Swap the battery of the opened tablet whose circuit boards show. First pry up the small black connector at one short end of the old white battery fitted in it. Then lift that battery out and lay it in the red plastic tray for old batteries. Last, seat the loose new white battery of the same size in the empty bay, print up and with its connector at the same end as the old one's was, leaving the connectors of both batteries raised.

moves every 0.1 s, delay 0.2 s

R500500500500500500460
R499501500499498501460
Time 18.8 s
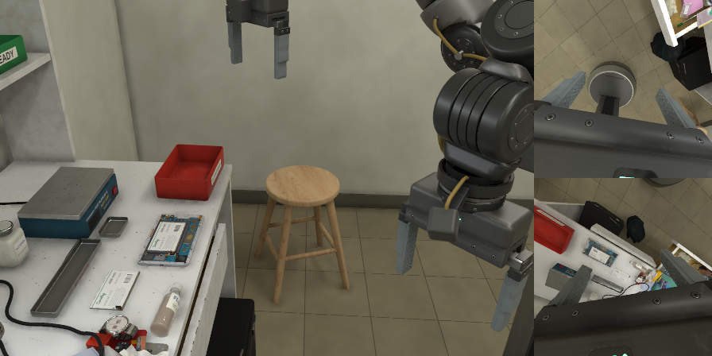C529 R495566465500600500565500424110e539489511 L550599357500600500435500576110e611504346

R497504500499496502460
R494509500497491505460
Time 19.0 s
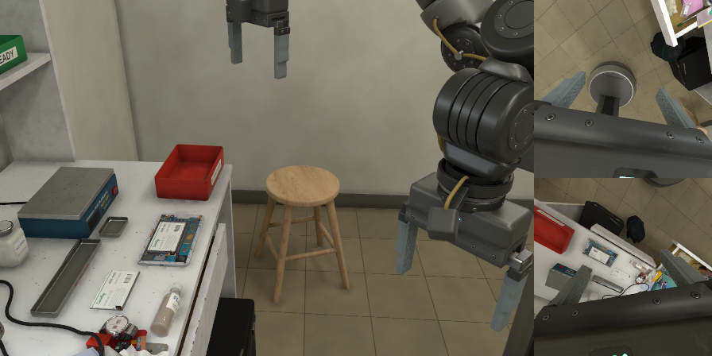C529 R495566465500600500565500424109e539489511 L550599357500600500435500576110e611504346

R490515501496485509460
R486521502494479513460
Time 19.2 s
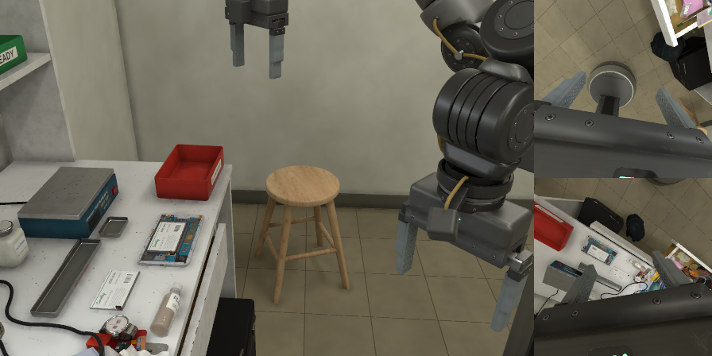C529 R494567465498600499568501426080e539490512 L550599357500600500435500576110e611504346

R482526502494474516460
R479530501494471519468
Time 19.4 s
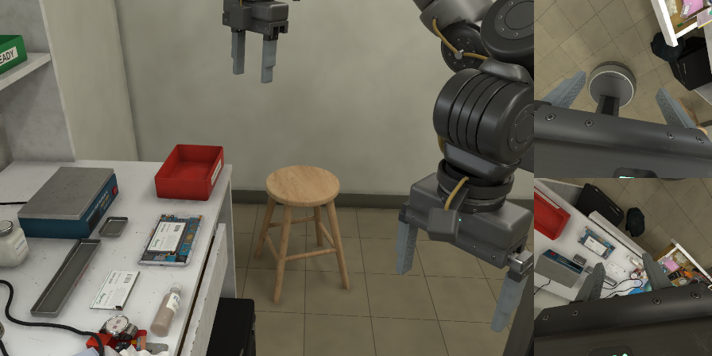C529 R492570465491599495576503435051e538492516 L550599357500600500435500576110e611504346

R478531500496471521500
R478532500498472523500
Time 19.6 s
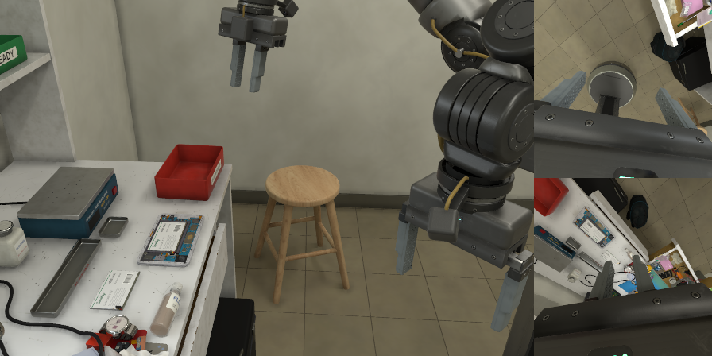C529 R488576465481597488586510451022e537497523 L550599357500600500435500576110e611504346

R479533500501473525500
R479535500503474526500
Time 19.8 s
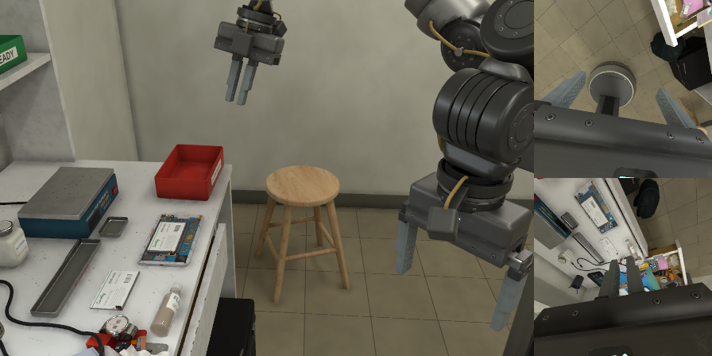C529 R483583465470593480592523469012e536505530 L550599357500600500435500576110e611504346

R479535500506475527500
R479536500509478528500
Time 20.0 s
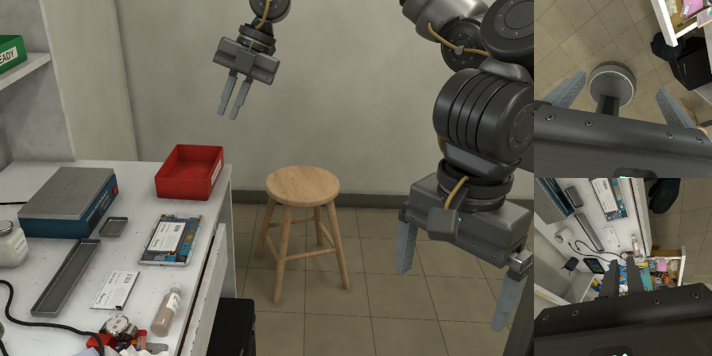C529 R479590465458587474591540487012e534514536 L550599357500600500435500576110e611504346

R479537499512480528500
R480539498516481528500
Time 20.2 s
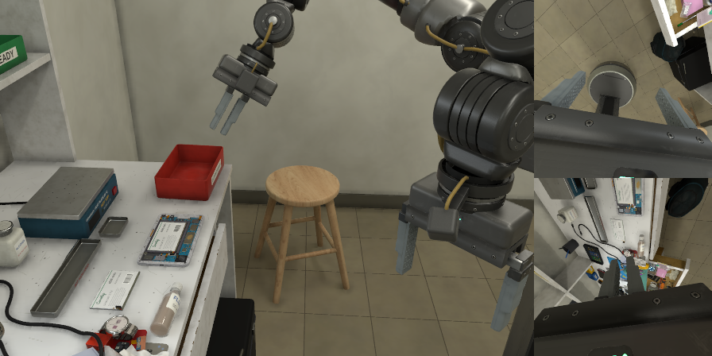C529 R475597465448580470583556504012e532525541 L550599357500600500435500576110e611504346

R481540497519484527500
R483540498522487525500
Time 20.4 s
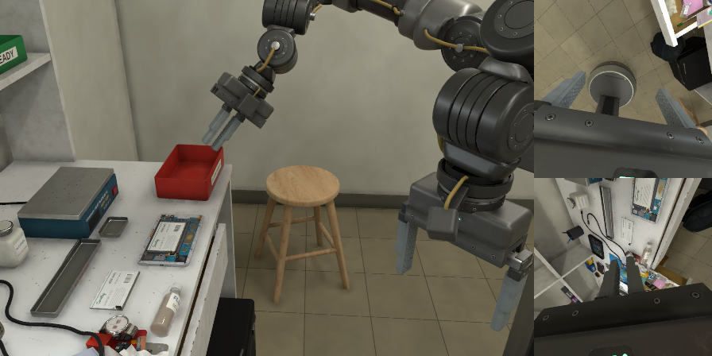C529 R470605465437571468568570521012e531537545 L550599357500600500435500576110e611504346

R485538498523490522500e502575500
R487537498524491519500e506565497
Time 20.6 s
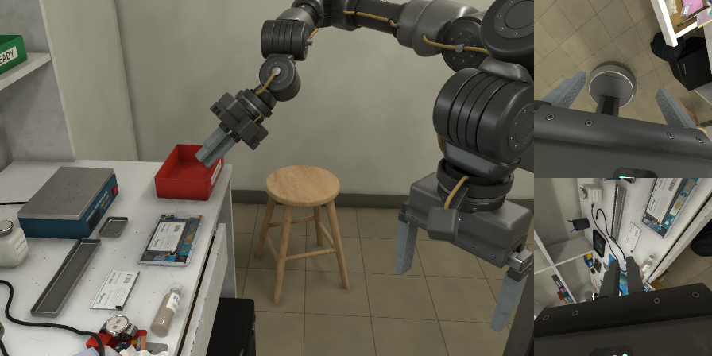C529 R466613464428563470551577538012e529550546 L550599357500600500435500576110e611504346

R488536497525493516500e505555493
R490535497525494514500e505548490
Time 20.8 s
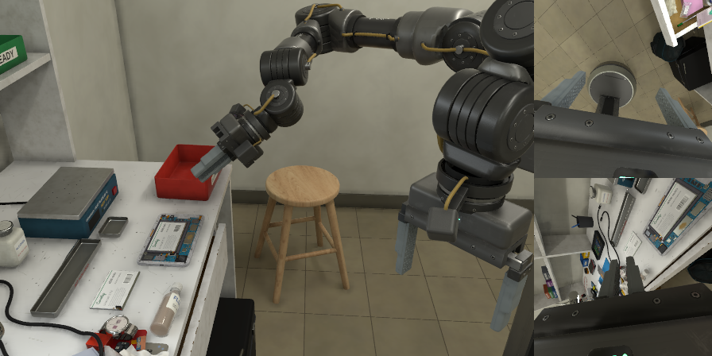C529 R463620464421556474537576554012e529566546 L550599357500600500435500576110e611504346

R491534497526495511500e503544486
R492535498528495509500e499539480
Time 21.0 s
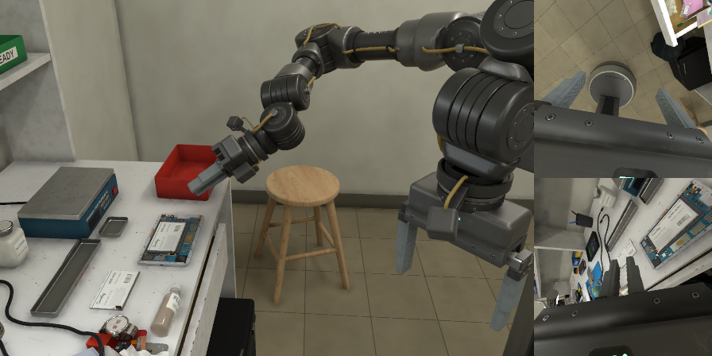C529 R461628463417552480526568568012e531578545 L550599357500600500435500576110e611504346

R492536496529495507500e496539474
R492536496531495505500e493536468
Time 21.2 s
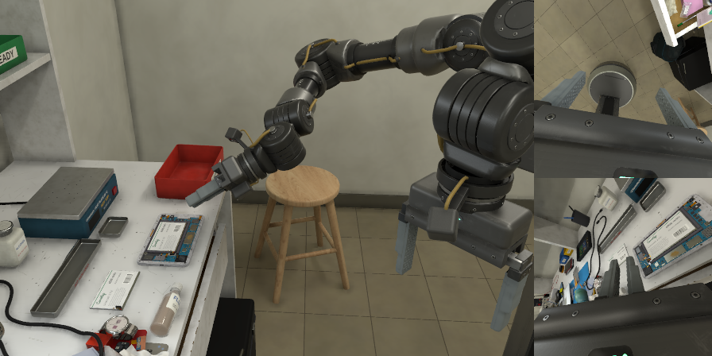C529 R459635462414549486519556581012e531587542 L550599357500600500435500576110e611504346

R494535496530495503500
R494529497526496501500
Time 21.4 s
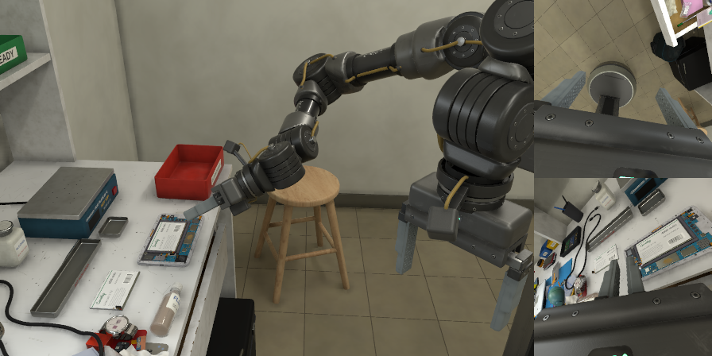C529 R458643461412548493514539591012e530594537 L550599357500600500435500576110e611504346

R496523498520497500500
R497515498514498500500
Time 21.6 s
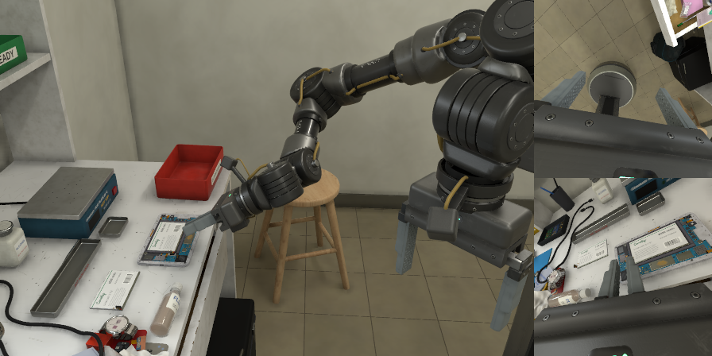C529 R457650461412547500510520598012e529601530 L550599357500600500435500576110e611504346

R499508499508499500500
hold
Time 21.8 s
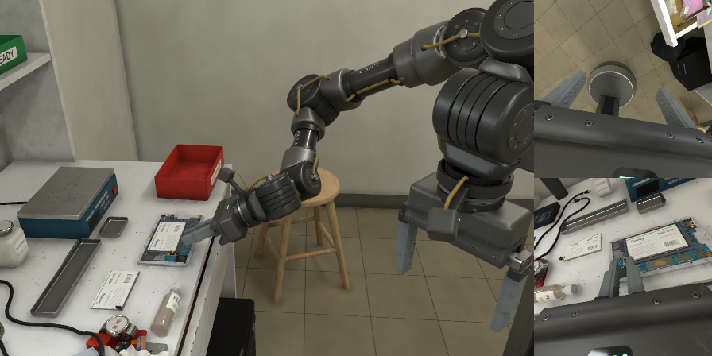C529 R456654460412547504508507599012e527603525 L550599357500600500435500576110e611504346

hold
hold
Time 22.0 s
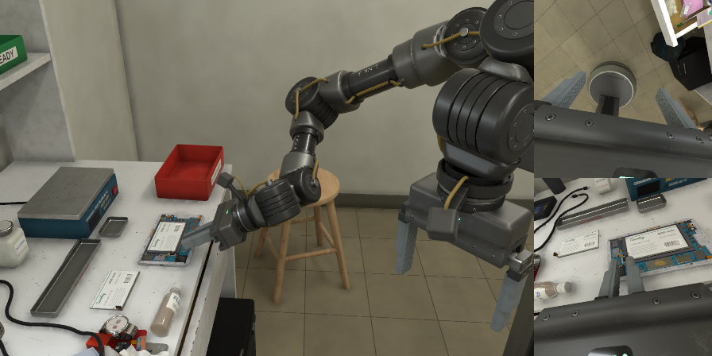C529 R456655460412547506508502600012e526604523 L550599357500600500435500576110e611504346

R498501501500500502500
R495503501501500505500
R491505500501500509500
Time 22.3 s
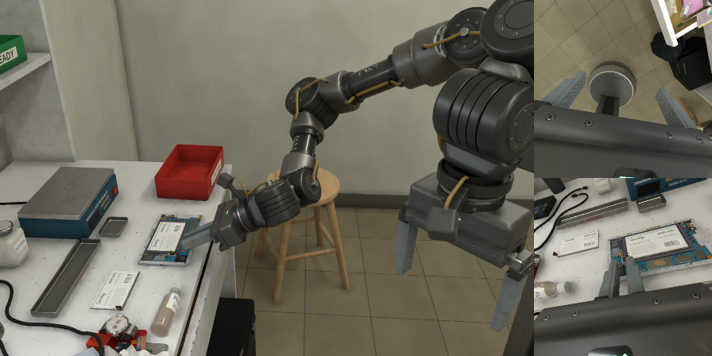C529 R456655460412547506508502600012e526604523 L550599357500600500435500576110e611504346

R487506500501500512500
R486507500501500513500
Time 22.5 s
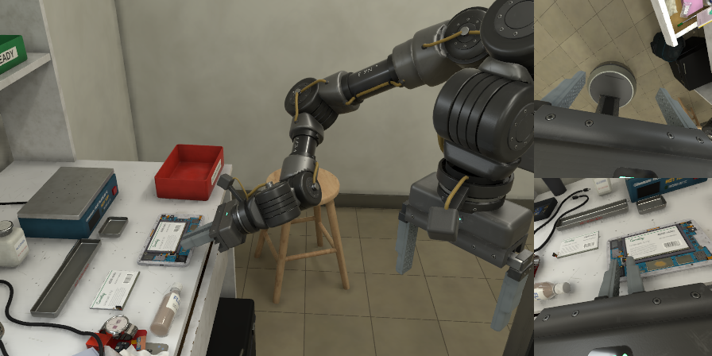C529 R455656460411544506508502600012e525604521 L550599357500600500435500576110e611504346

R487506501501500512500
R491506501501500509500
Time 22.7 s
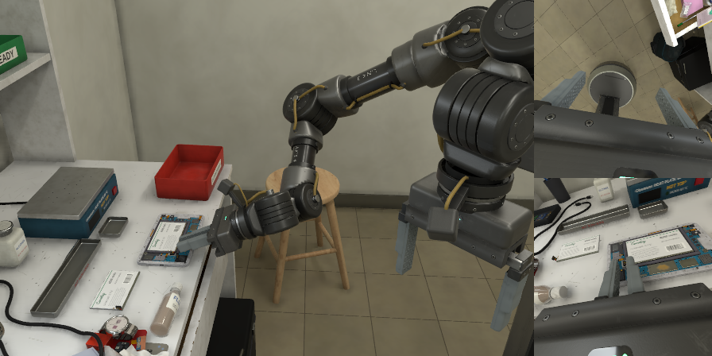C529 R452657460407537506507502600012e524607517 L550599357500600500435500576110e611504346

R495505501501501505500
R498504500500501502500
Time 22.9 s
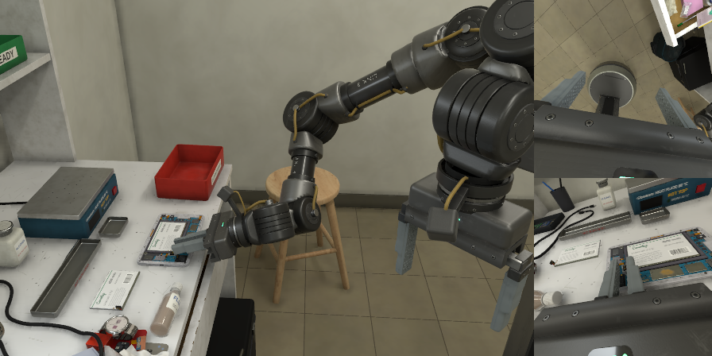C529 R450659460405529506507502600012e524610513 L550599357500600500435500576110e611504346

R499503500500500501500
hold
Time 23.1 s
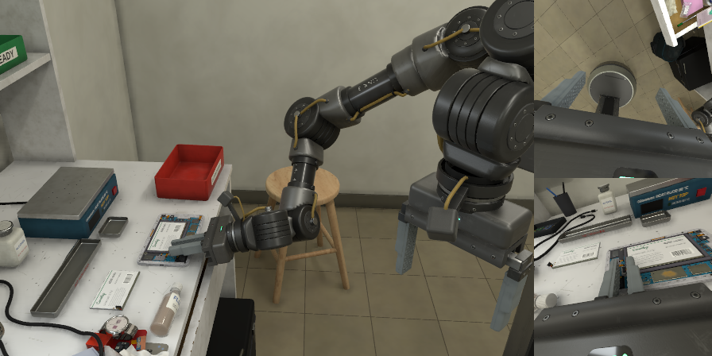C529 R448660460403525507508501600012e525612511 L550599357500600500435500576110e611504346

R500502500
hold
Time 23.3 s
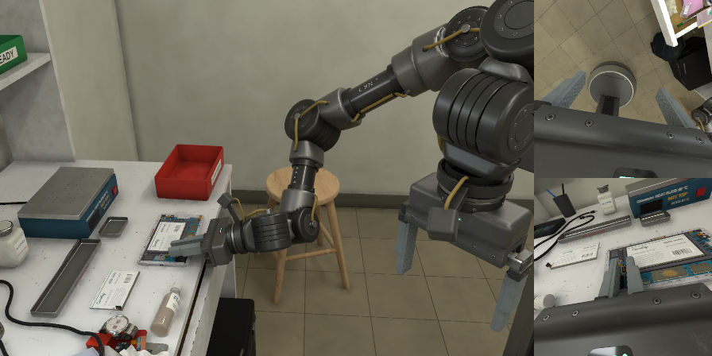C529 R448660460403524507508502600012e525612510 L550599357500600500435500576110e611504346

hold
R500502500500500499497
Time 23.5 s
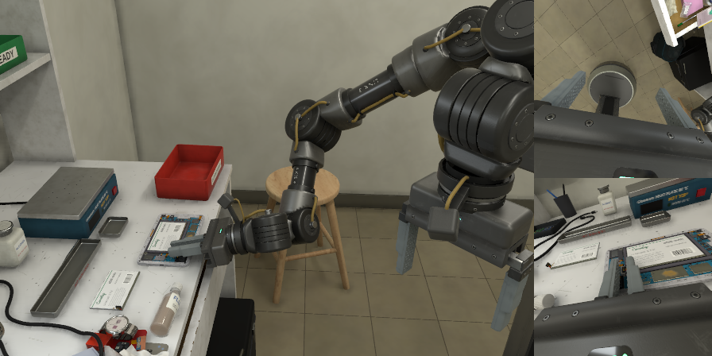C529 R448660460403524507508502600012e525613510 L550599357500600500435500576110e611504346

hold
hold
R501501499500500500497
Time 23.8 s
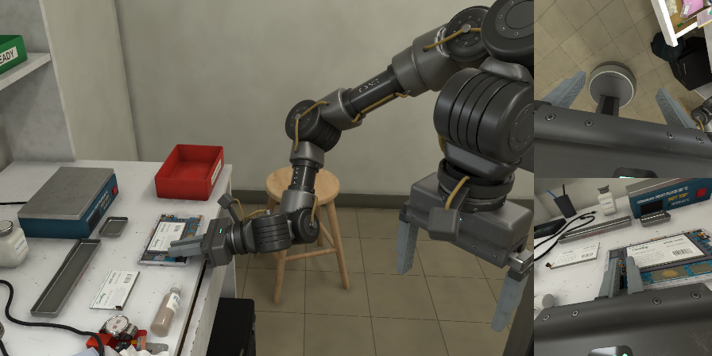C529 R448660460403524507508502600012e525613510 L550599357500600500435500576110e611504346

hold
hold
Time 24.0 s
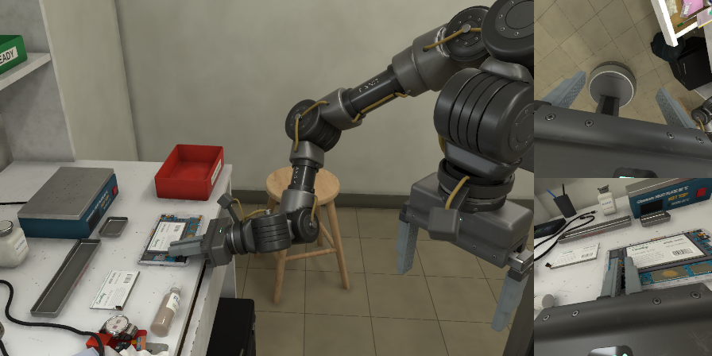C529 R448660460403524507508502600008e525613510 L550599357500600500435500576110e611504346

R500501500498500499500
R500501500492500500500
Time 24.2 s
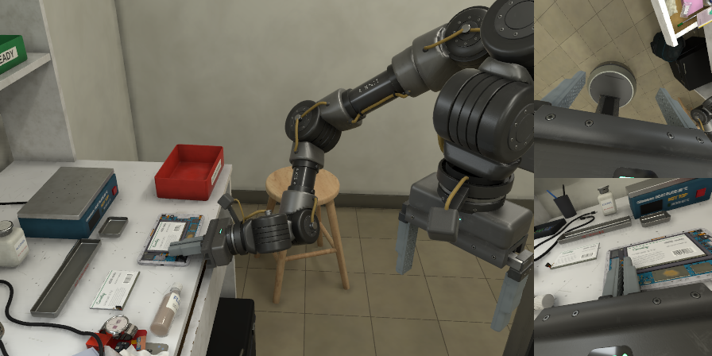C529 R448660460403523507508501600004e525613510 L550599357500600500435500576110e611504346

R501500501485500501500
R501500502481500501500
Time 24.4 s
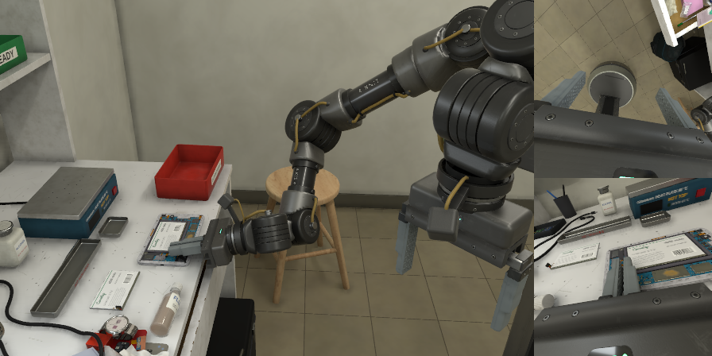C529 R448660460403524507508502600004e525613510 L550599357500600500435500576110e611504346

R501500502480500501500
R500500502480500501500
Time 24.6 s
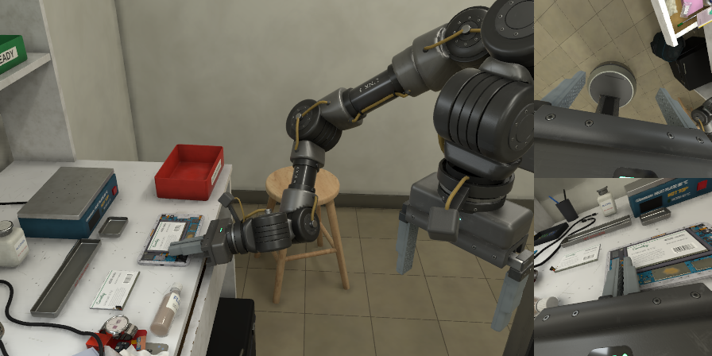C529 R448660461403523505508512599004e526613512 L550599357500600500435500576110e611504346

R500500502481500501500
R500500502487500500500
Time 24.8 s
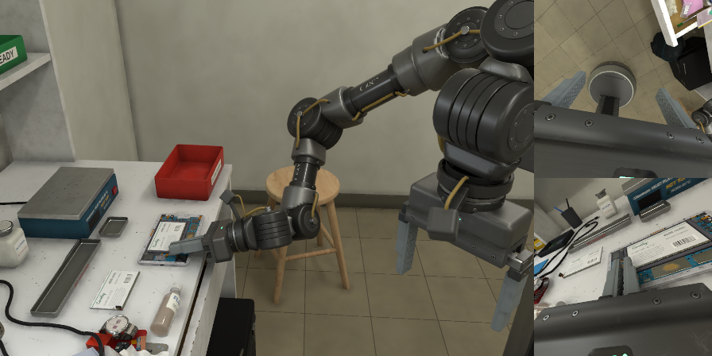C529 R448660461403523501507526596004e527613514 L550599357500600500435500576110e611504346

R500501501
hold
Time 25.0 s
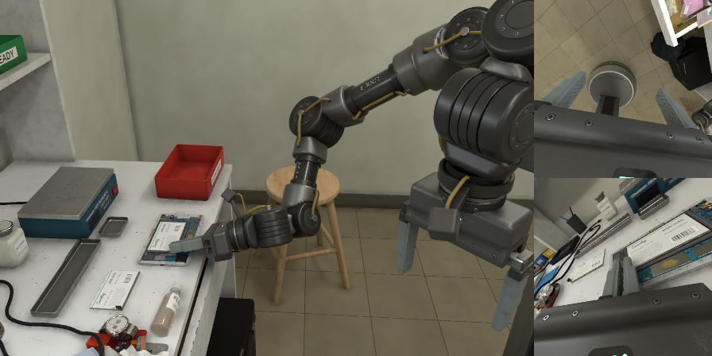C529 R448660461402522498507539592004e528612516 L550599357500600500435500576110e611504346

R500501500500500500500
hold
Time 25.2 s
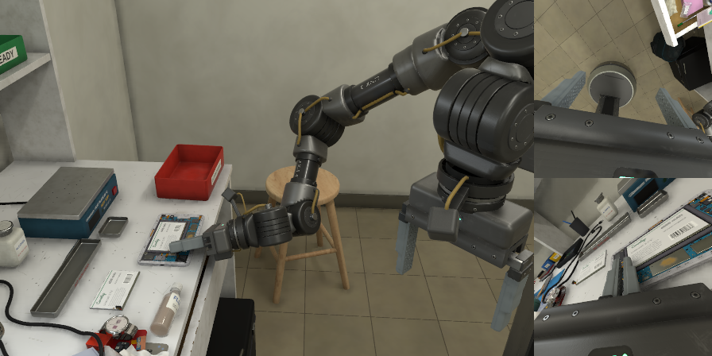C529 R448660461402522497507543590004e528612517 L550599357500600500435500576110e611504346

hold
R500500500
R500498500500500500514
R500497499501500500508
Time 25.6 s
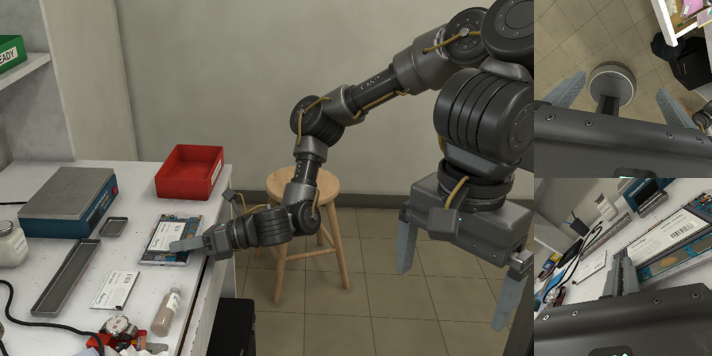C529 R448660461402522497507543590004e528612517 L550599357500600500435500576110e611504346

R500497498502500500510
R500500499509500499500
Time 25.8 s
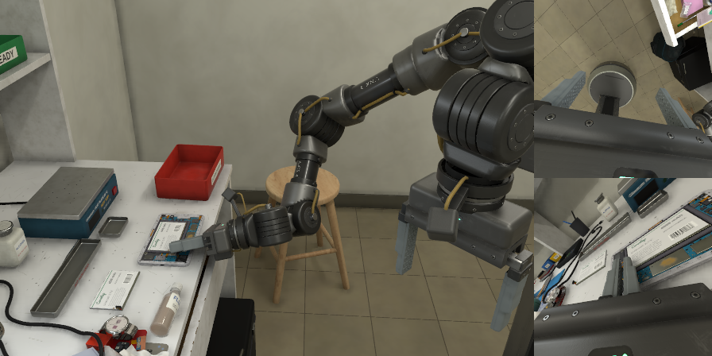C529 R448659461402521497507543590011e528612517 L550599357500600500435500576110e611504346

R500500499515500498508
R500500500519500498500
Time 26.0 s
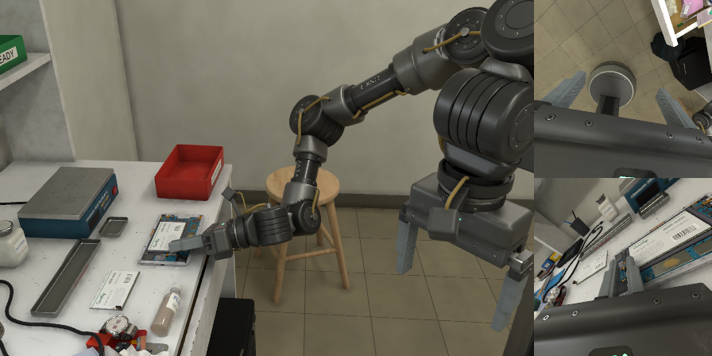C529 R448659461402522497507541591012e528612517 L550599357500600500435500576110e611504346

R500501500520500498500
R500501500519500499500
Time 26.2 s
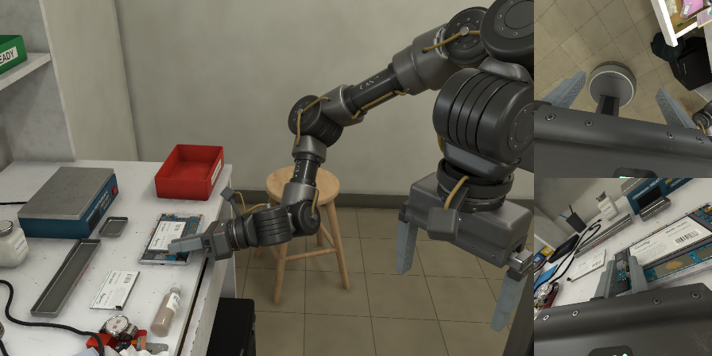C529 R448659461403523500507529595020e527612516 L550599357500600500435500576110e611504346

R500500500518500499500
R500500500512501499500
